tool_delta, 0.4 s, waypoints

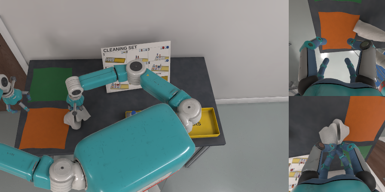R -271 1168 567, -13 99 -1, -77 -10 63, 0, tips 0 -9 120, 5 0 118, 0 4 117, -7 0 119. L -522 1119 544, 14 99 1, 64 -10 77, 69, tips 0 42 123, 41 0 123, 0 -41 123, -41 0 123. Base. Camera 2167, 7 87 48, 100 -8 0

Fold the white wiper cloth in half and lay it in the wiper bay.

R477475531500500500500t500526479i468500467m500471470r534500465 L500500500500500500501t500500500i500500500m500500500r500500500 B500500500
